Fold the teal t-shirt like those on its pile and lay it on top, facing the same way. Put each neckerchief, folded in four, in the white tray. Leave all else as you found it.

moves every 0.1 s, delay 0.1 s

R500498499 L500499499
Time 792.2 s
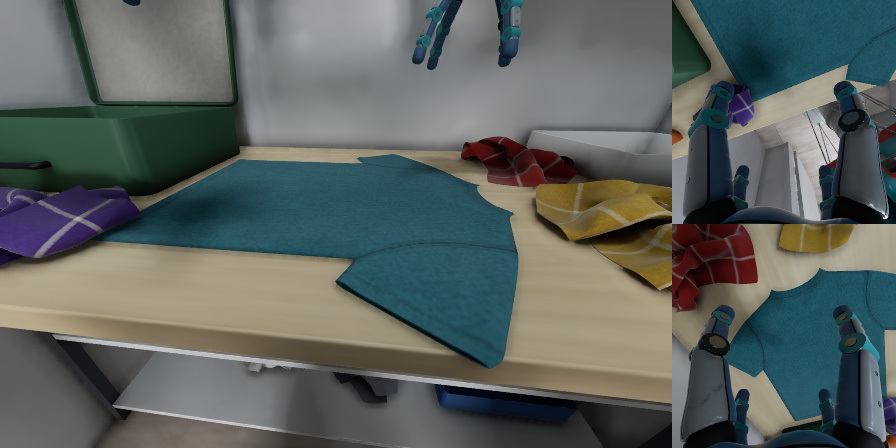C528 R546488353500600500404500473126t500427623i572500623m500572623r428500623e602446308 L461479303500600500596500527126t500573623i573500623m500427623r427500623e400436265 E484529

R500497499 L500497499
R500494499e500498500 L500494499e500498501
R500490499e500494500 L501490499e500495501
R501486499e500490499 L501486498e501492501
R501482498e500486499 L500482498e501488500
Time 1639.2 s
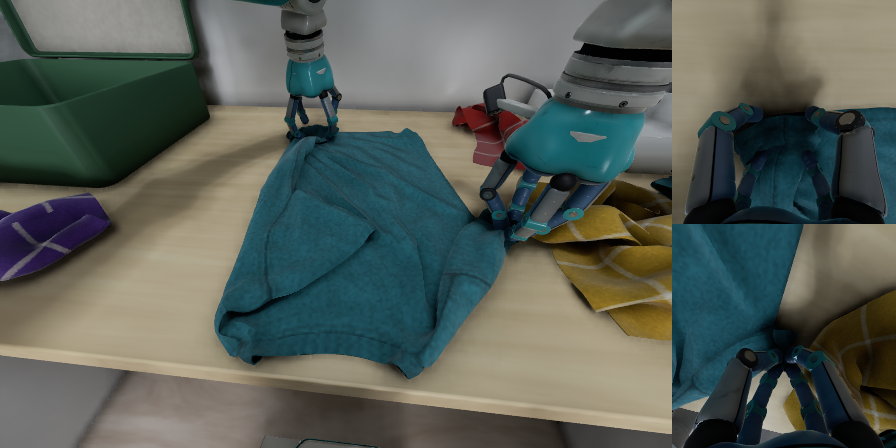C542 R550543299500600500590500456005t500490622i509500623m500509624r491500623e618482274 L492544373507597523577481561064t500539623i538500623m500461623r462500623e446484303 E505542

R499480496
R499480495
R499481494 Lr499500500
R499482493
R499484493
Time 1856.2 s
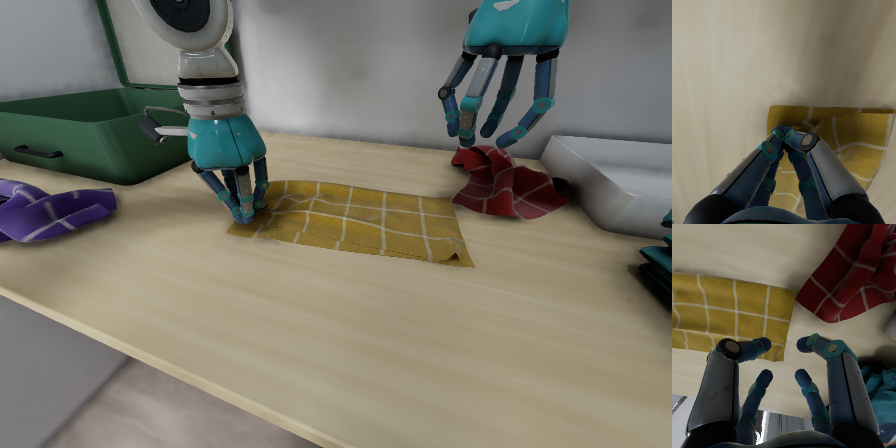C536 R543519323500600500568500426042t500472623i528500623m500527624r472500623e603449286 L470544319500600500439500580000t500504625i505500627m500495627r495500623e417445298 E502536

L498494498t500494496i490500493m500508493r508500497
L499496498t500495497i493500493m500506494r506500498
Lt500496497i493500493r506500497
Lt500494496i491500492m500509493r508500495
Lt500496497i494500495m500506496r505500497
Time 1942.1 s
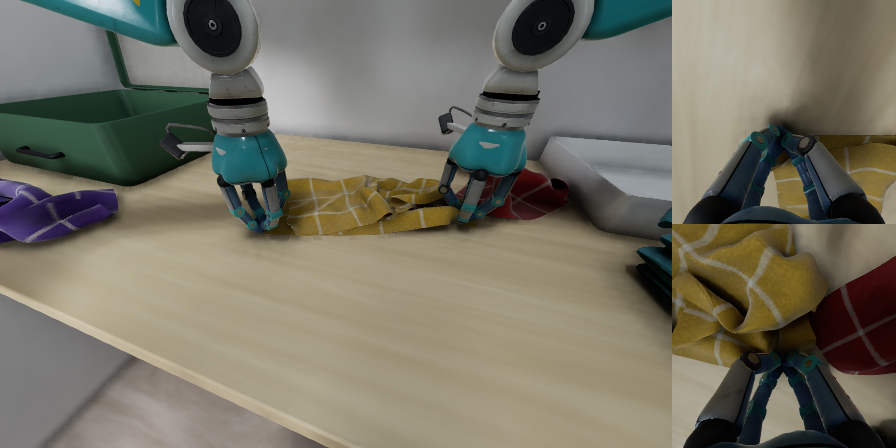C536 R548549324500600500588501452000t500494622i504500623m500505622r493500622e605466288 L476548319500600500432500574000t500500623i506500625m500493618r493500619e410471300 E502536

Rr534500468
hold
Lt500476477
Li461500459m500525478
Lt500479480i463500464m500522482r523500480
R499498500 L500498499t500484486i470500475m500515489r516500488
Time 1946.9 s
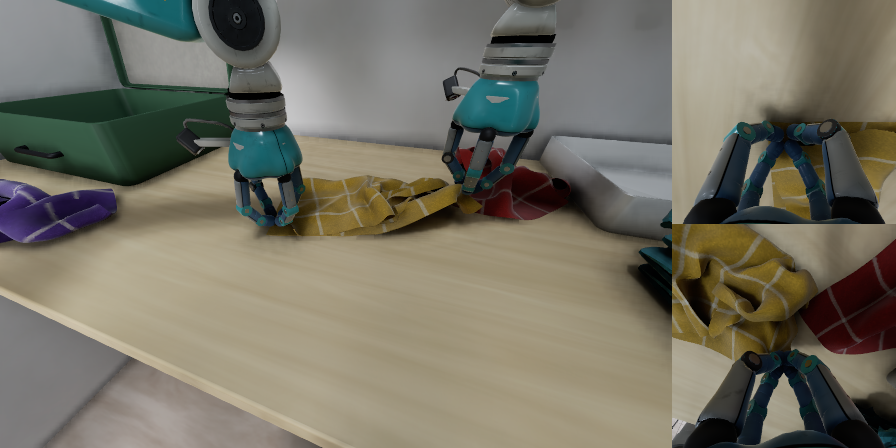C536 R546537324500600500586500449000t500494622i504500623m500505622r494500622e605460287 L480548320500600500432500574010t500514620i510500619m500490619r489500618e414472300 E502536

L500501499i505500502m500495502r495500502
Lt500502501m500497501
Li503500501r497500501
Lt500502501m500496501
L500501499t500498501i498500501m500501501r502500501
Lt500497501i497500501m500503501r503500501
Lt500496501i497500501r503500501
Lt500495500i496500500m500504500r505500500
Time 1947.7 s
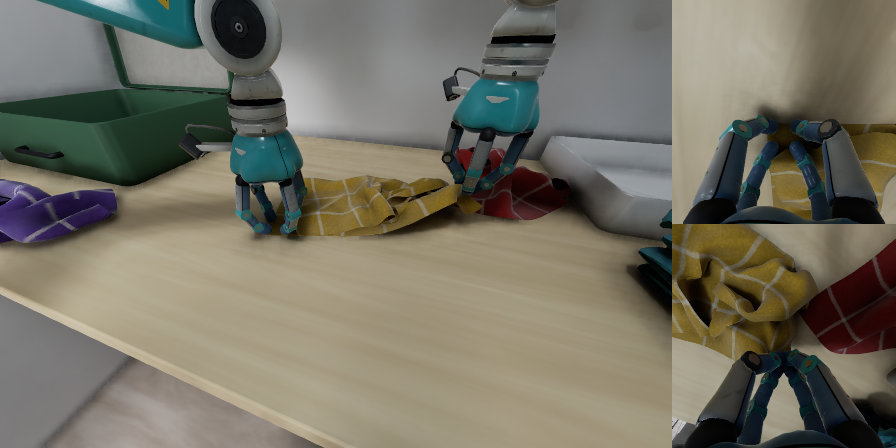C536 R546537324500600500586500449000t500494622i504500623m500505622r494500622e605460288 L481549320500600500432500574022t500518623i518500623m500482623r482500623e414472300 E502536

Lt500495500i495500500m500505500r505500500
Lt500495500i495500500m500505500r505500500
Lt500494500i495500500m500505500r506500500
Lt500500499i495500500m500505500r506500499
Li495500500m500505500r501500499
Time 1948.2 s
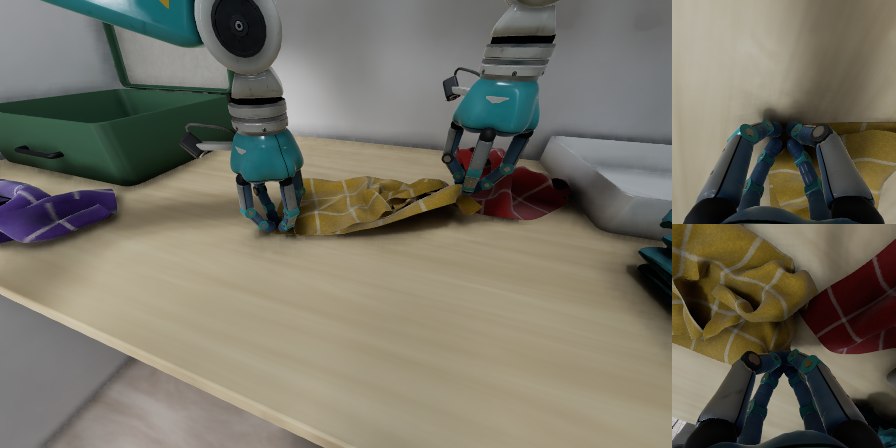C536 R546537324500600500586500449000t500494622i504500623m500505622r494500622e605460288 L481549320500600501432500574011t500512624i512500623m500488623r486500624e414472300 E502536

Li495500500m500505500
Li494500500m500506500
Li494500500m500506499
Lt500499500i497500499m500504499r501500500
Lt500489495i483500489m500517489r517500491
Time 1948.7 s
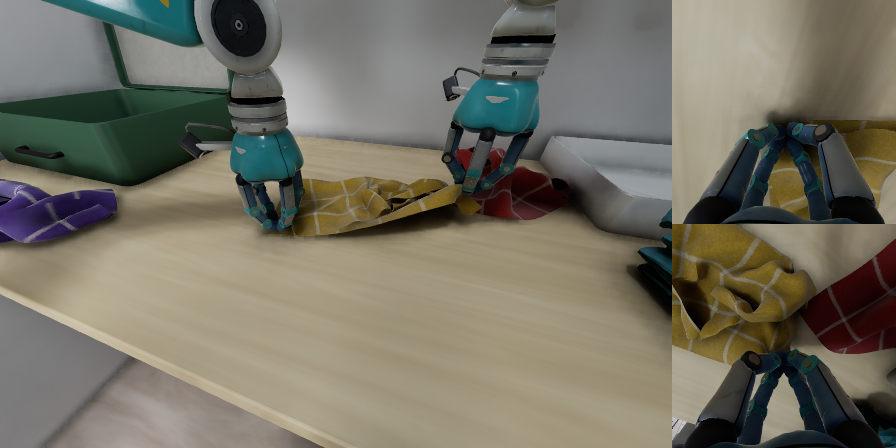C536 R546537324500600500586500449000t500494622i504500623m500505622r494500622e605460288 L481549320500600500432500574006t500513623i506500624m500494624r488500623e414472300 E502536

Lt500479487i471500475m500529475r530500479
Lt500475481i464500463m500536463r534500469
Lt500479483i464500464m500536464r531500472
Lt500503503i498500501m500503501r498500503
Lt500502504i495500503m500505503r500500503
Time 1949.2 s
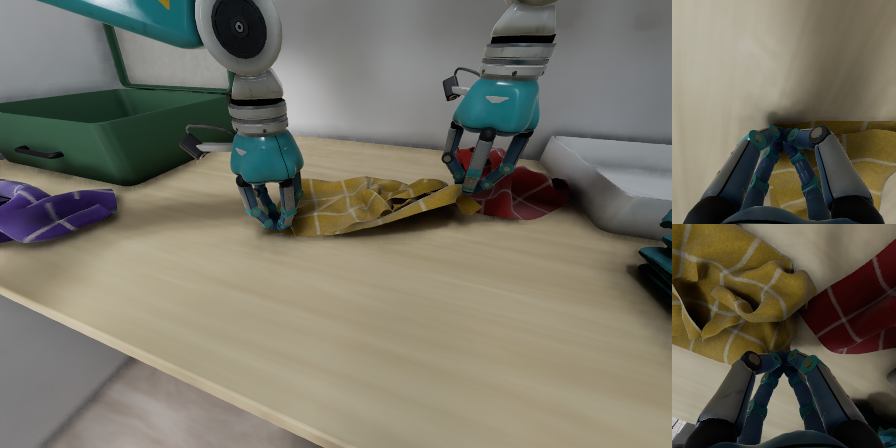C536 R546537324500600500586500449000t500494622i504500623m500505622r494500622e605460288 L481549320500600500432500574000t500506620i504500623m500495623r494500620e414472300 E502536

Lt500501503i494500502m500502502
Lt500496501i493500499m500501498r505500500
L499506498499500501500t500494499r508500501
Lt500493499r508500501
L499505498t500491498m500503497r509500499
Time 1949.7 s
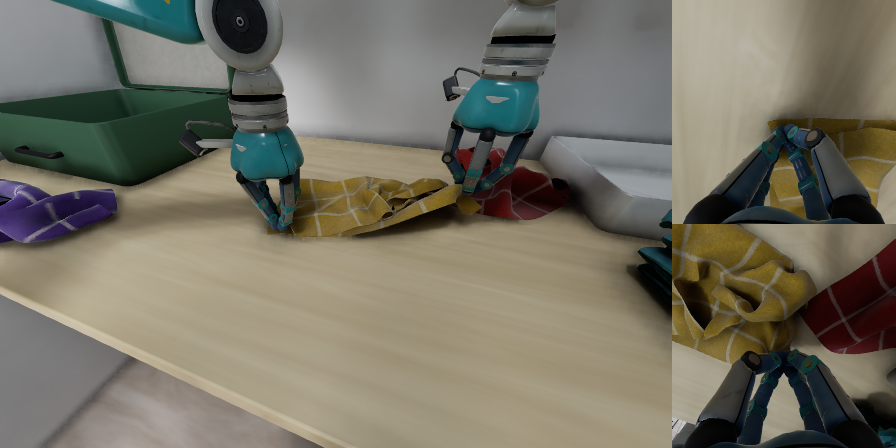C536 R546537324500600500586500449000t500494622i504500623m500505622r494500622e605460288 L481548320500600500432500574004t500508625i504500627m500491626r493500626e415472301 E502536

Lt500491498
L500499500500500500500t500486492i479500489m500520489r520500490
Lt500475482i463500474m500536477r536500475
Lt500467472i452500455m500546461r548500456
Lt500468473
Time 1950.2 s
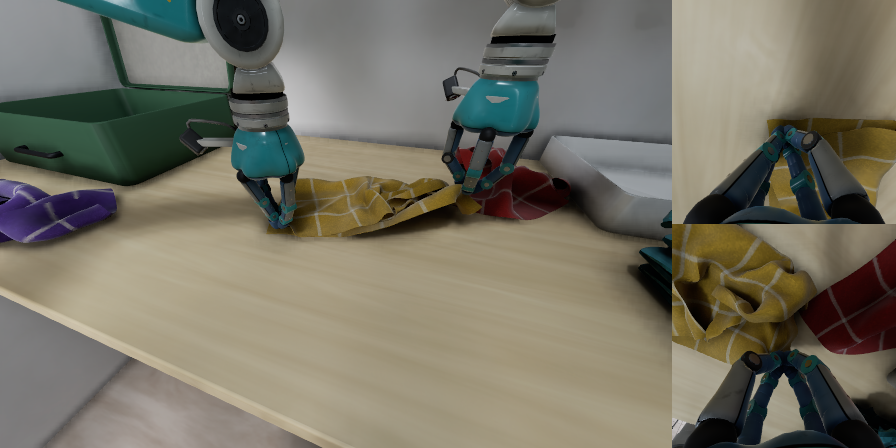C536 R546537324500600500586500449000t500494622i504500623m500505622r494500622e605460287 L481548320500600500432500574000t500506625i504500627m500494625r496500627e415472300 E502536

Lt500469474
Lm500544459
hold
L500497499
L500494499
L500491499
L500488499
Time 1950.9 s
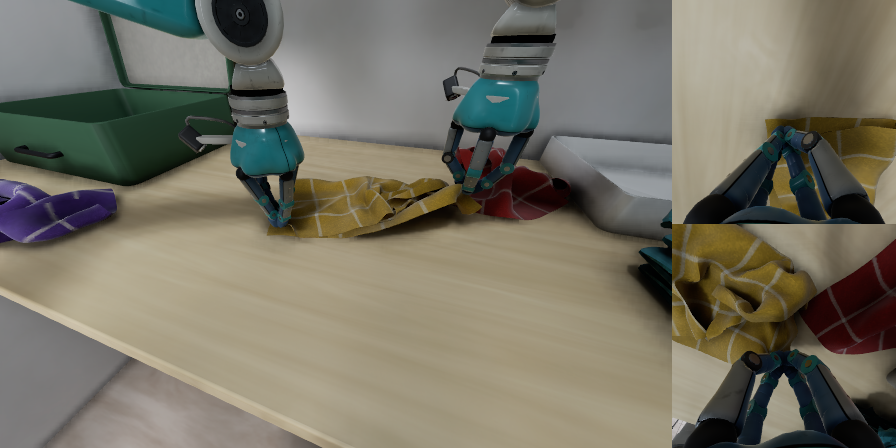C536 R546537324500600500586500449000t500494622i504500623m500505622r494500622e605460287 L481547320500600500432500574000t500505625i504500627m500494626r496500627e415471300 E502536

L500486499
L500485499
L501485500t500495497i495500494m500506495r505500494
L501487500t500496497i496500494m500505495r504500494
L500489499t500494496i493500493m500507494r507500493
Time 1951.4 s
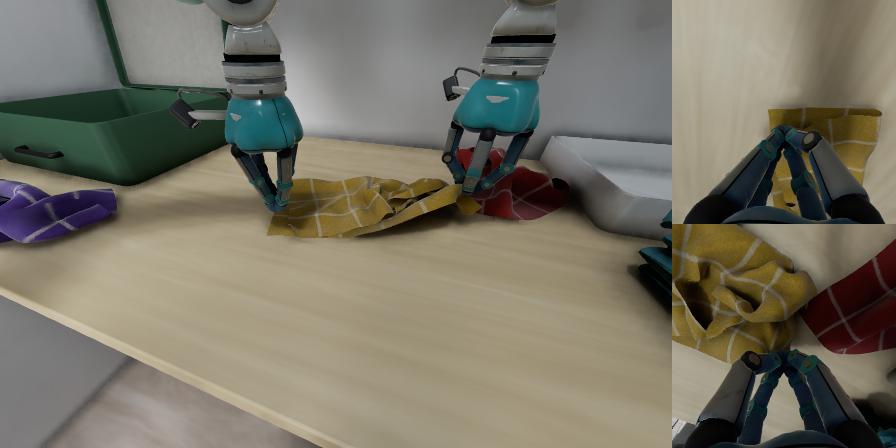C536 R546537324500600500586500449000t500494622i504500623m500505622r494500622e605460287 L481540320500600500432500574000t500507625i506500627m500493626r494500627e414468300 E502536

L500492499t500488492i484500488m500516489r516500488
L500495499t500490494i486500491m500514491r514500491
Lt500494496i492500495m500508495r508500495
Lt500494497m500508496
Lt500494497i493500496m500508496
Lt500494497i496500497m500508496r504500497
Lt500501500i503500500m500501499r498500501
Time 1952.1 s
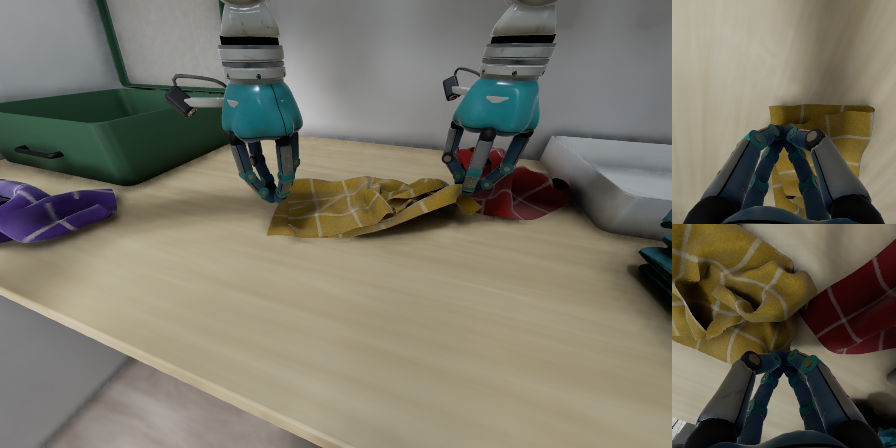C536 R546537324500600500586500449000t500494622i504500623m500505622r494500622e605460287 L481537320500600500432500574001t500507624i507500625m500493624r493500625e414466300 E502536

Lt500518505i530500506m500478506r468500507
Lt500546505i562500501m500456505r435500500
Lt500556500i581500484m500444500r424500486
Lt500542496i562500478m500452494r442500480
Lt500525494
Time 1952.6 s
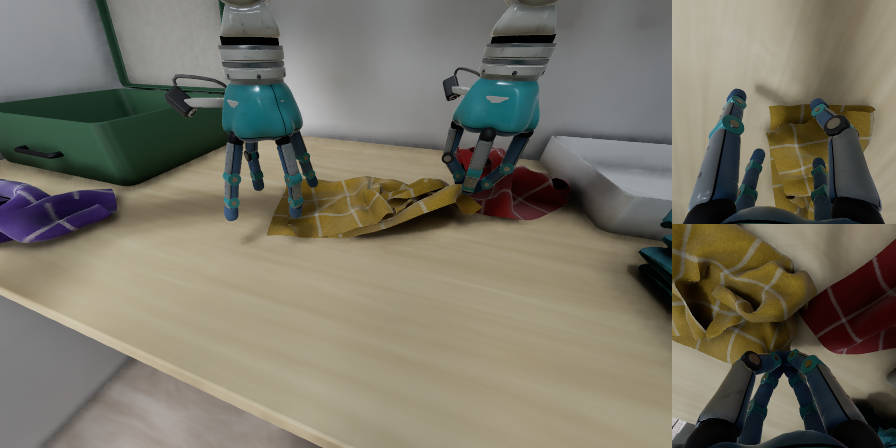C536 R546537324500600500586500449000t500494622i504500623m500505622r494500622e605460287 L481537320500600500432500574094t500556629i574500624m500448629r428500625e414466300 E502536

Lt500514495m500485495r484500489
Li507500494
Lt500499499m500500499r493500494
L500498499500501500500t500488500m500511499
L500498500500502500500t500487500m500512499
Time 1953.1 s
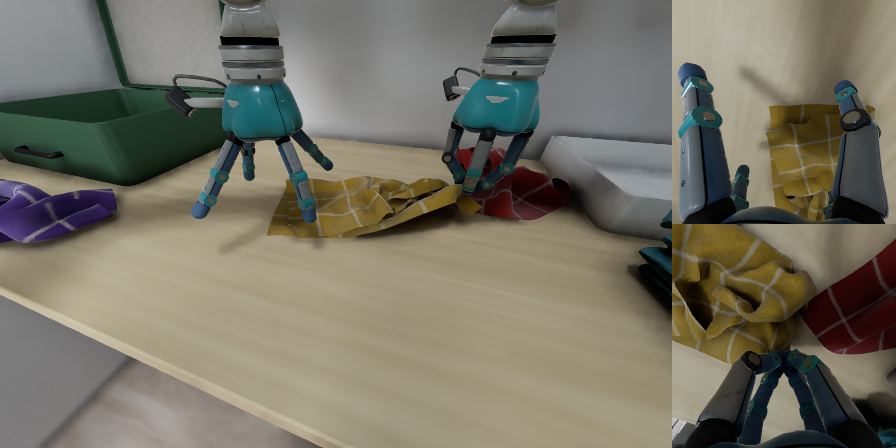C536 R546537324500600500586500449000t500494622i504500623m500505622r494500622e605460287 L481537320500600500433500574126t500572623i594500611m500429624r406500610e414466300 E502536

L500498500500504500500t500489500m500510499
L500499499500505500500t500492500m500511500
L499499499500506500500t500494500m500512500
L499499500500507500500t500495500m500512500
L499498500500507500500t500495500m500512500
